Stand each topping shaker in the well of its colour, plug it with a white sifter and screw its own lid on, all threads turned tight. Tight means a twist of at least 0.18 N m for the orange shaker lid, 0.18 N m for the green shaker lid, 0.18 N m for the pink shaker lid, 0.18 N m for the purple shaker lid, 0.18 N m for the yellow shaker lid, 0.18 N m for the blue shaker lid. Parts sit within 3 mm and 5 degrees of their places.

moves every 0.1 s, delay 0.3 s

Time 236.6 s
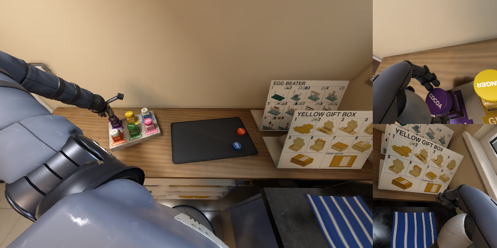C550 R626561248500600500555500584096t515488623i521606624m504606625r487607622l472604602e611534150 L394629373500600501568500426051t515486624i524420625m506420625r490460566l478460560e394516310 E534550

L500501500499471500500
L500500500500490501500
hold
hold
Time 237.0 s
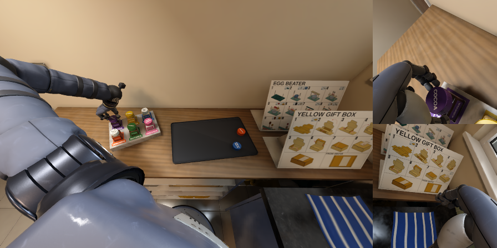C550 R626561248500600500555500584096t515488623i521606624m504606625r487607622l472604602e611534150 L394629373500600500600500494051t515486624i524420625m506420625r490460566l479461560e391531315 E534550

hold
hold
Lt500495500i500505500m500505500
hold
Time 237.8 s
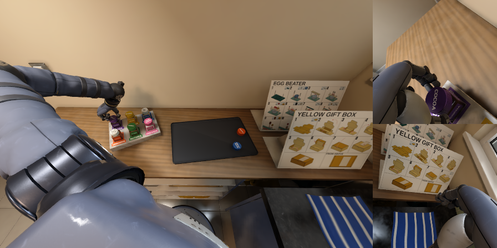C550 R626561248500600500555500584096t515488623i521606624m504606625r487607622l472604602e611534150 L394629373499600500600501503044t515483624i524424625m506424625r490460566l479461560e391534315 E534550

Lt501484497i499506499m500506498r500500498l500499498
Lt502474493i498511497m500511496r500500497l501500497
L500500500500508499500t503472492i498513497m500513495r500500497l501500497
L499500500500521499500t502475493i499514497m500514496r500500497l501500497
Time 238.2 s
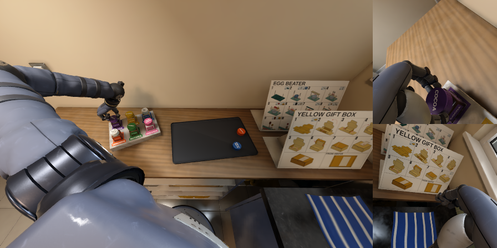C550 R626561248500600500555500584096t515488623i521606624m504606625r487607622l472604602e611534150 L394629373499600500600501503040t515482625i524427626m506426626r490460566l479461560e391534315 E534550

L499499500500534500500t502480496i499511498m500511497r500500497
L499500500500544500500r500500497l500500498
L500500500500549500500r500500497l500500498
L500500500500550500500t502478495l500500498
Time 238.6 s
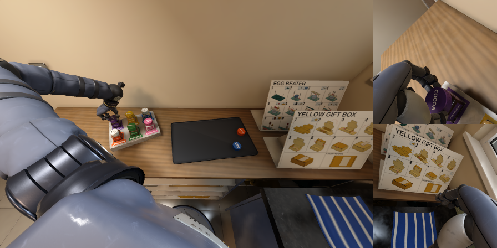C550 R626561248500600500555500584096t515488623i521606624m504606625r487607622l472604602e611534150 L394629373500600500599500488037t515479624i524427625m506427625r490460563l479461556e391529314 E534550

L500500501501551500500t502474493i499512497m499512496r500499497l500499498
L500499500501551499500t502471492i499513497m499513496
L500499500500550499500t502470491i498514497m500514496l500499499
L499500500500548500500r499499499l500499499
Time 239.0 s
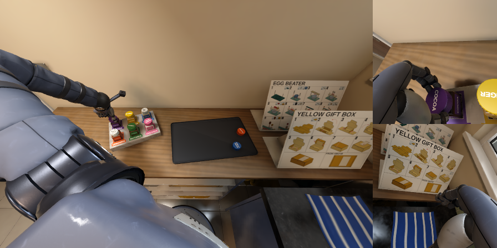C550 R626561248500600500555500584096t515488623i521606624m504606625r487607622l472604602e611534150 L393629373500600500567500426038t515480625i524428625m506427625r491460559l479461553e393516310 E534550

L500501500501548500500i498514497
L500501500501550500500
L500500500500551500500t502472492m499515495r500498499l500499499
L500500500500550500500
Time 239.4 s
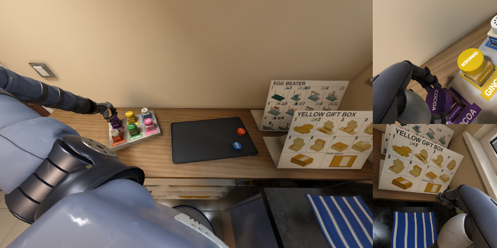C550 R626561248500600500555500584096t515488623i521606624m504606625r487607622l472604602e611534150 L393629372500600499497499400037t515479624i524427625m506427626r490459557l479459552e387518300 E534550

L500500501500544499500
L500500501500533499500
L500500501500524500500
L500500500500521500500
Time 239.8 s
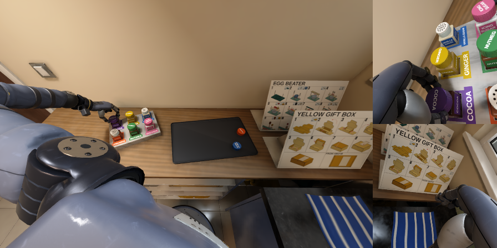C550 R626561248500600500555500584096t515488623i521606624m504606625r487607622l472604602e611534150 L394629372500600500429500430037t515479624i524427625m506427625r490457556l478458551e382531297 E534550

L500500500500520500500t501474493i499514497m500514496
L500500501500520500500t500480495i499511498m500511497
L499500501499520500500t500477494i499512497m500512496
L499500500500520500500t500474493i498514497m500513496
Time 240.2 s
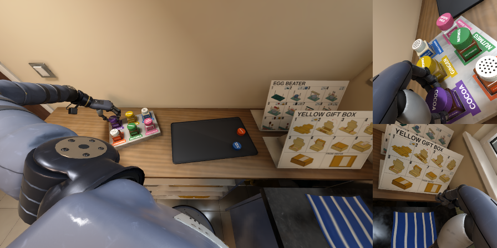C550 R626561248500600500555500584096t515488623i521606624m504606625r487607622l472604602e611534150 L393629372501600500406501466037t515479624i524427625m506427625r490457556l478458551e383538304 E534550

L500500500500517500500t499472491i498515496m500514495
Li499516496
Lt496472491
Lt496472492
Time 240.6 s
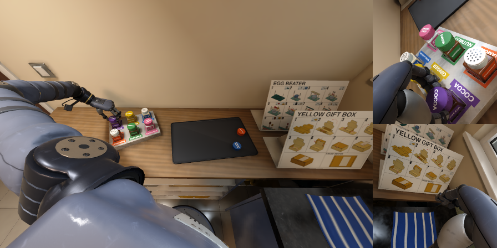C550 R626561248500600500555500584096t515488623i521606624m504606625r487607622l472604602e611534150 L393629372501600500400501496037t517479624i524427625m505427625r490457556l478458551e386544309 E534550

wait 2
Lt495472492m501513496
hold
Re500500501 Le502497503
Lt494472492
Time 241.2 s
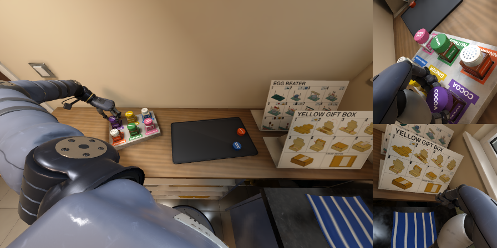C550 R626561248500600500555500584096t515488623i521606624m504606625r487607622l472604602e611534150 L393629372501600500400501502037t518479624i524427625m505428625r490457556l478458551e387545311 E534550

Re500500501 Le502496503
hold
Le503497503
hold
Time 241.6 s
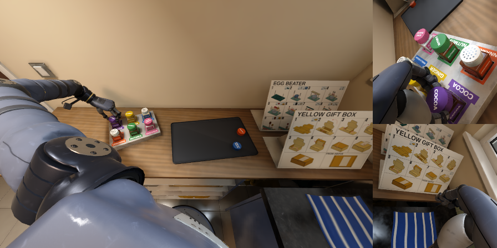C550 R626561248500600500555500584096t515488623i521606624m504606625r487607622l472604602e611533150 L393629372501600500400501502037t517480624i524427625m506428625r490457556l478458551e387544311 E534550

Le503496503
hold
Le504495505
hold
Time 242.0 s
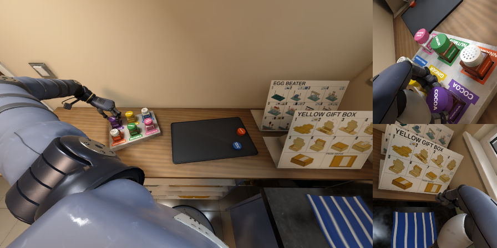C550 R626561248500600500555500584096t515488623i521606624m504606625r487607622l472604602e611533150 L393629372501600500400501502037t516479624i524427625m506428625r490457556l478458551e388543313 E534550

Le504495504
Le505494505
L499500499t495472492i499515497e506494507
Le506494506
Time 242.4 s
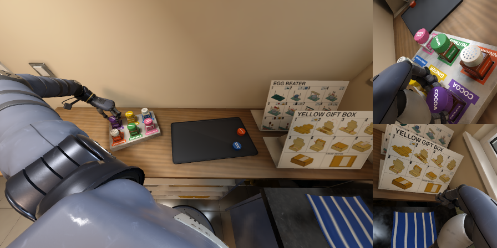C550 R626561248500600500555500584096t515488623i521606624m504606625r487607622l472604602e611533150 L393629372501600500400501502037t516479624i524427625m506428625r490457556l478458551e390541314 E534550

Le506495507
Le507495508
Le509494510
Le510493509
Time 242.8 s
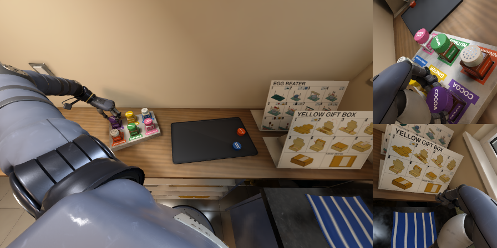C550 R626562248500600500555500584096t515488623i521606624m504606625r487607622l472604602e611533150 L393630372501600500400501502037t516479624i524427625m506428625r490457556l478458551e392538317 E534550

Le510494509
Le512494511
Le513495512
Le513496511
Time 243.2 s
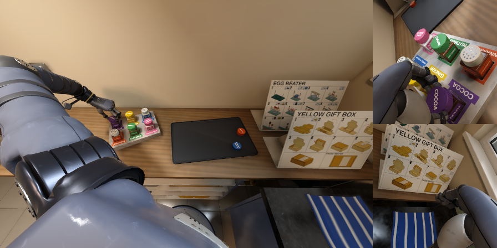C550 R626561248500600500555500584096t515488623i521606624m504606625r487607622l472604602e611533150 L393629372501600500400501502037t515479624i524427626m506428625r490457556l478458551e396535321 E534550

Le514497512
Le515498512
L499500499500502501500e514499512
Lt497484496i499509498m500508498e512499509
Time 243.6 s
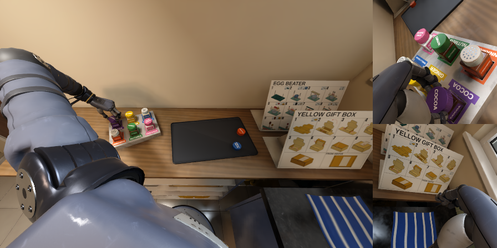C550 R626561248500600500555500584096t515488623i521606624m504606625r487607622l472604602e611533150 L393629373501600500400501502037t515479624i524427626m506427625r490457556l478458551e401533326 E534550

L499500500500501500500t500499500i500501500m500501500
L499500500500500500500t500501500i500499500m500499500
Lt500502500i500497500m500497500e496499496
L500495500500499500500t500503500i500497500m500496500
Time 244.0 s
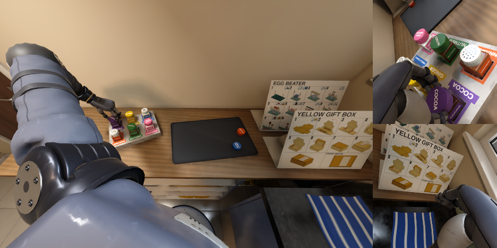C550 R626561248500600500555500584096t515488623i521606624m504606625r487607622l472604602e610533150 L393629372500600500400500503037t515479624i524427626m506427625r490457556l478458551e406532331 E534550

L502485500500497500500t500507500i500494500m500493500r500501502l500501501e497485494
L511475499500495500500t500507500i500494500m500493500r500502504l500502504e504470494
L524468495500491500500t500504500i500497500m500496500r500501503l501503504e514457496
L537471492500488500500m500499500r500501506l501501505e522451495
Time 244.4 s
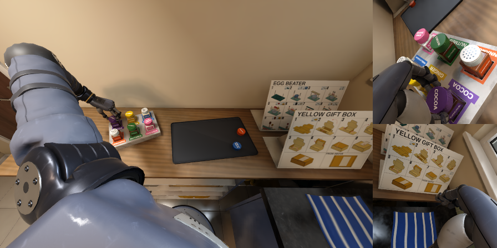C550 R626561248500600500555500584096t515488623i521606624m504606625r487607622l472604602e611533150 L393629373501600500400501502043t515482624i524423626m506424626r490457556l478458551e406532330 E534550

L552482489500488500500e524455494
L561495488500488500500i499500500r500501504l500500503e522464494
L564504487500488500500r500500502l500501502e518473494
L564509487500488499500r500500502l500500502e512482494
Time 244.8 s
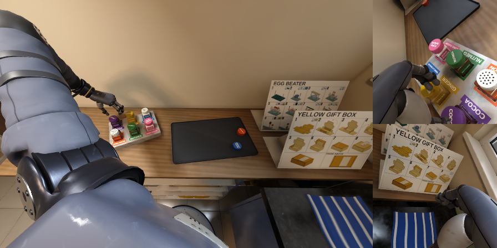C550 R626561248500600500555500584096t515488623i521606624m504606625r487607622l472604602e611533150 L403617371501600500401501489055t515488625i524418626m506418626r490459560l478461555e411515328 E534550

L564510487500488499500r500500502
L564510487500487500500
L564509488500487500500
L560508488500488499500
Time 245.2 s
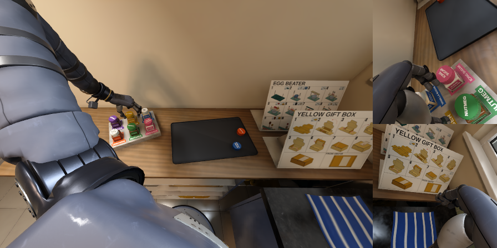C550 R626561248500600500555500584096t515488623i521606624m504606625r487607622l472604602e611533150 L430617366500600501404500470055t515488625i523418626m506418626r490460565l478461558e419502325 E534550

L550508489500490499500
L542507491500492500500
L536506493500494500500
L527504496500495500500
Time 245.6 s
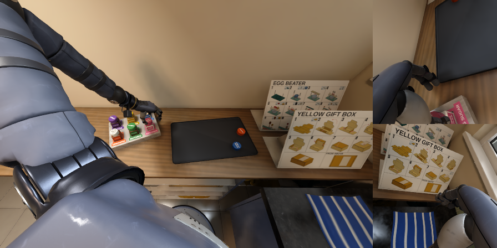C550 R626561248500600500555500584096t515488623i521606624m504606625r487607622l472604602e610533150 L458621360500600500412500453055t515488625i523418626m506418626r490460566l478461559e412504322 E534550

L520503497500496500500
L518503497501496500500
L518503496501496500500
L517503497500497500500e492578486
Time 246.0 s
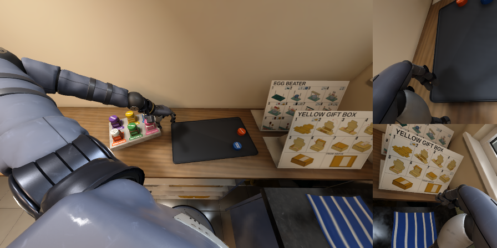C550 R626561248500600500555500584096t515488623i521606624m504606625r487607622l472604602e611533150 L475624357500600500417500444055t515488625i523418626m506418626r490460566l478461559e395530318 E534550

L514503497500497500500e499584482
L516504497500496500500e511571488
L529505494500494501500e526569497
L544506491500492501500
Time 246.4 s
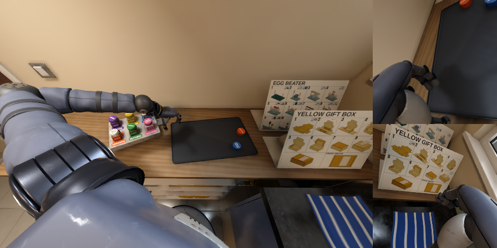C550 R626561248500600500555500584096t515488623i521606624m504606625r487607622l472604602e610533150 L482625356500600500420501440055t515488625i523418626m506418626r490460566l478461559e390556315 E534550

L552507490500490500500
L558509489500489500500
L562510488500488500500
L564509487500488500500
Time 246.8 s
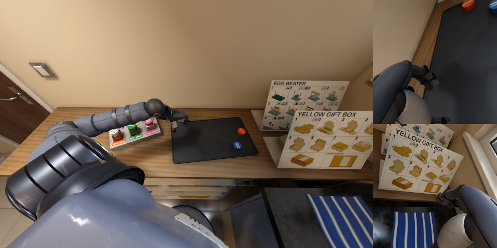C550 R626561248500600500555500584096t515488623i521606624m504606625r487607622l472604602e611533150 L495627353500600500426500433055t515488625i523418626m506418626r490460566l478461559e401587313 E534550

L565509486501488500500
L565509486501488500500
L564509487500488500500
L564509487500488500500
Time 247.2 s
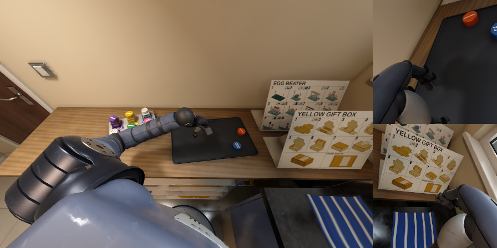C550 R626561248500600500555500584096t515488623i521606624m504606625r487607622l472604602e611533150 L522631348500600500439500421055t515488625i523418626m506418626r490460566l478461559e431608316 E534550

L560510488501488499500e563497493
L553510489501488499500e554493493
L542511492500488499500e545494489
L528511494500490499500
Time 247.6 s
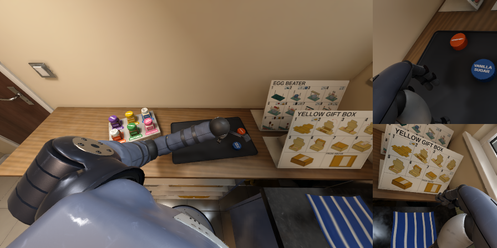C550 R626561248500600500555500584096t515488623i521606624m504606625r487607622l472604602e611533150 L550635343499600500455499411055t515488625i523418626m506418626r490460566l478461559e464615313 E534550

L516509496500493500500
L506505498
L501501500
hold
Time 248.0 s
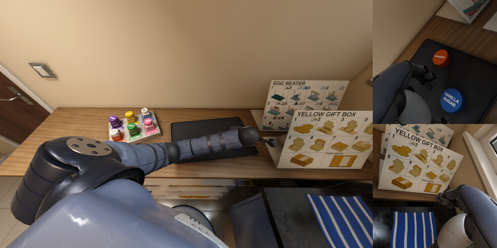C550 R626561248500600500555500584096t515488623i521606624m504606625r487607622l472604602e610533150 L569640339500600500471500404055t515488625i523418626m506418626r490460566l478461559e484613309 E534550

hold
L500505500500500499500
L500510500
L500513500
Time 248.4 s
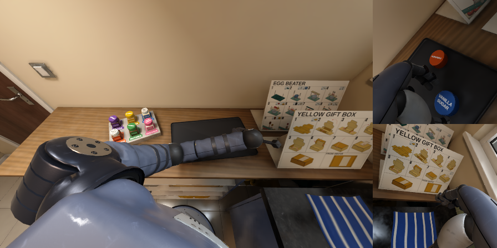C550 R626561248500600500555500584096t515488623i521606624m504606625r487607622l472604602e611533150 L571641339499600500474500403055t515488625i523418626m506418626r490460566l478461559e486613308 E534550

L500513500
L500510500
L500507500
hold
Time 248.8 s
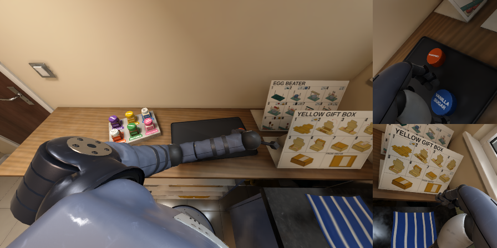C550 R626561248500600500555500584096t515488623i521606624m504606625r487607622l472604602e611533150 L571645339500600500474500403055t515488625i523418626m506418626r490460566l478461559e485613307 E534550

hold
hold
hold
hold
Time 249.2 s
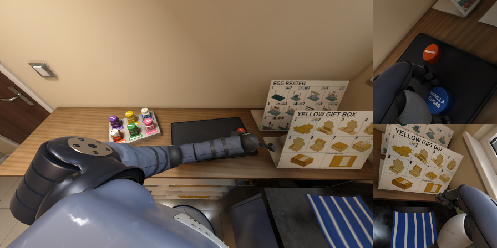C550 R626561248500600500555500584096t515488623i521606624m504606625r487607622l472604602e611533150 L571648339500600500474500403055t515488625i523418626m506418626r490460566l478461559e485614306 E534550

L500500499
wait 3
L500499500t500495500i500505500m501506500
hold
Lt500495500i500505500m500506500
Lt500496500i500506500m500506500
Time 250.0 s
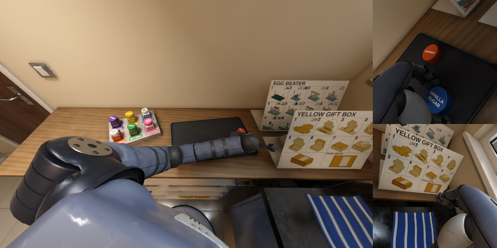C550 R626561248500600500555500584096t515488623i521606624m504606625r487607622l472604602e611533150 L572648338500600500474500403055t515488625i523418626m506418626r490460566l478461559e485614306 E534550

Lt500496500i500506500m500506500
Lt500500499i500506500m500501500
Lt500495499i500503499m500503499
Lt501483497i500506498m500508497r500500498l501500499
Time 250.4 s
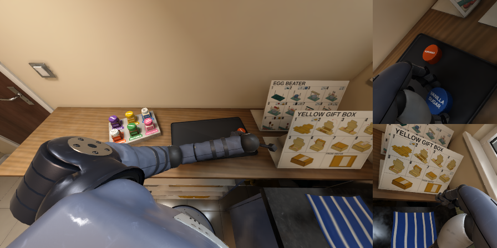C550 R626561248500600500555500584096t515488623i521606624m504606625r487607622l472604602e611533150 L572648338500600500474500403043t515483625i523425626m506425626r490460566l478461559e485614306 E534550

Lt502473494i499511497m499512496r500500497l501500497
Lt502479496i499509498m499510497
L495497502500498500500i499510498m499511497r500500497l501500497
L487491504500496500500t502480496r500500497
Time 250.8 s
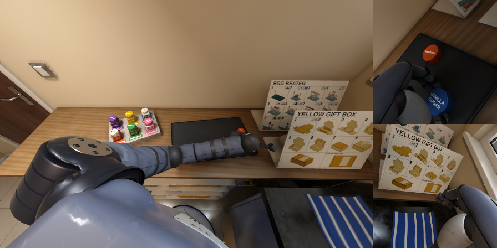C550 R626561248500600500555500584096t515488623i521606624m504606625r487607622l472604602e611533150 L572648338500600500474500403039t515482624i524428625m507428625r490460566l478461559e485614306 E534550

L476487509500492500500m500511497l500500498
L464486514500487500500r500500497l500500498
L452487519500485500500t502478495l500500498e473504508
L444487522500484500500t502475494i498512498m500512496r500499497l500499498e466504509
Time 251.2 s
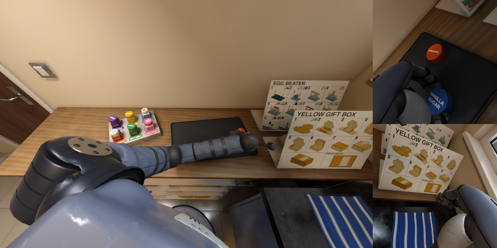C550 R626561248500600500555500584096t515488623i521606624m504606625r487607622l472604602e610533150 L569646339500600500477500403038t515481624i524429625m506428625r490460562l479460555e484614306 E534550

L440488523500484500500t502472492i498513497m500514495l500499498e464504507
L439489523500484501500t502471492i498514497e464502505
L439489524499484501500r499499499l500499499e464500505
L439489524499484500500m499515495r499499499e465499504
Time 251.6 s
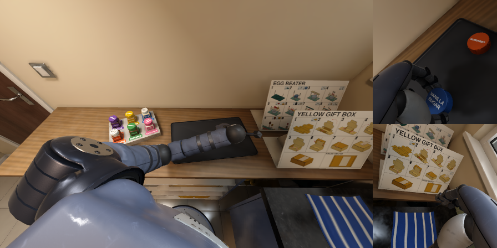C550 R626561248500600500555500584096t515488623i521606624m504606625r487607622l472604602e610533150 L549640347501600501498501400038t515481624i524429625m506428625r490460559l479460553e472617309 E534550

L439489523500484501500e465498504
L439489523500484501500e466495503
L440489524500484501500t503471492r500499499e467494502
L440489524500484501500t502475494i499512497m500513496e469493502
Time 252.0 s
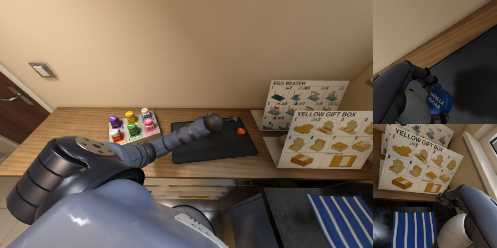C550 R626561248500600500555500584096t515488623i521606624m504606625r487607622l472604602e611533150 L522635357501600500523500403037t515481624i524429625m506428625r490458557l478459551e456617311 E534550

L440489523500484500500t502478494i499511497m500512496r500499499e470492501
L440488523500484500500t502478495m500511496e481499494
L440488524500484501500t502479496i499509498m500510497e494506488
L440489523500484501500t502476494i499511497m500512496e496504492
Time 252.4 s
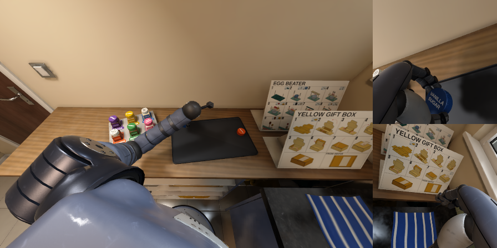C550 R626561248500600500555500584096t515488623i521606624m504606625r487607622l472604602e611533150 L496630368500600500546500411037t515481624i524429625m506428625r490458556l478459551e441615312 E534550

L440490523500483501500t503473493i498512497m500513496
L440490523500483501500t503471492i498514497m499514495
L444490522500484501500
L451491520501484501500
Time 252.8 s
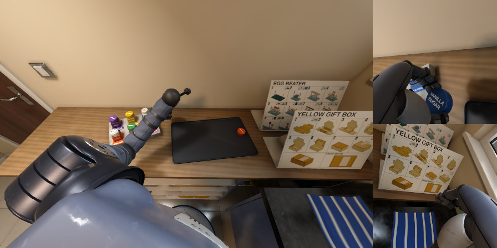C550 R626561248500600500555500584096t515488623i521606624m504606625r487607622l472604602e611533150 L469625378501600500566499425038t515481624i524429625m506428625r490457556l478459551e435615308 E534550

L462493516501486501500
L473496510500488500500e505497506
L484499506500492500500t502475494i499512497m500513496e509501503
L494503503t502478495i499510498m500511497
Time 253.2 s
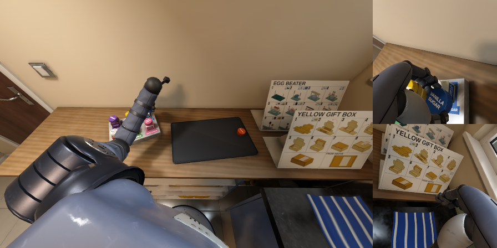C550 R626561248500600500555500584096t515488623i521606624m504606625r487607622l472604602e611533150 L444621387500600500583500444037t515481624i524429625m506428625r490457556l478459551e430611312 E534550

L499505501t502480496m500510497
L500504499
L500503499
L500502500
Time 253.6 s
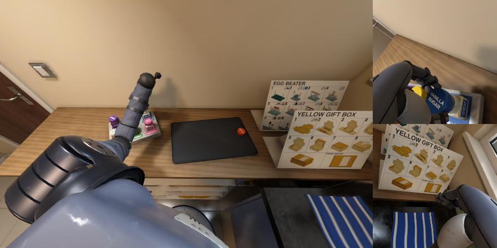C550 R626561248500600500555500584096t515488623i521606624m504606625r487607622l472604602e610533150 L436620391501600500589499454038t515481624i524429625m506428625r490457556l478459551e431610313 E534550

hold
hold
hold
L499501500
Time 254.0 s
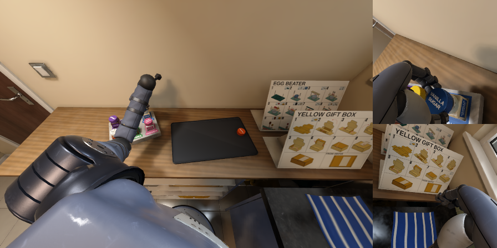C550 R626561248500600500555500584096t515488623i521606624m504606625r487607622l472604602e611533150 L436622390500600500589500454038t515481624i524429626m506428626r490457556l478459551e431611313 E534550

L499503501
L499505501
L499506501
L499505501
L500505500500499500500
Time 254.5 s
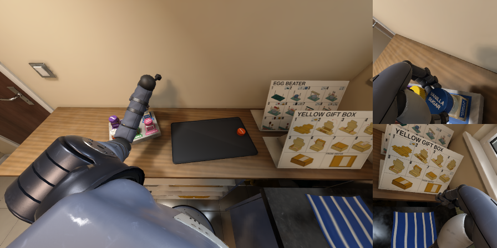C550 R626561248500600500555500584096t515488623i521606624m504606625r487607622l472604602e611533150 L436622391500600500589500454038t515481624i524429626m506428626r490457556l478459551e431611312 E534550

L500506500
L500506500
L500505500
L500506500
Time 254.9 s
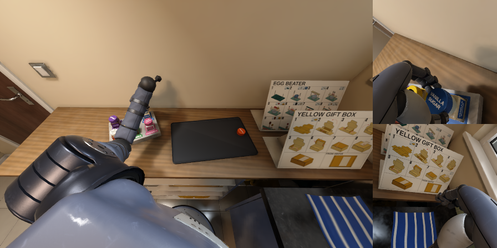C550 R626561248500600500555500584096t515488623i521606624m504606625r487607622l472604602e611533150 L435625391500600500589500454038t515481624i524429626m506428626r490457556l478459551e431612311 E534550

L500506500
L500504500
hold
Lt502476494i498511497m500511496
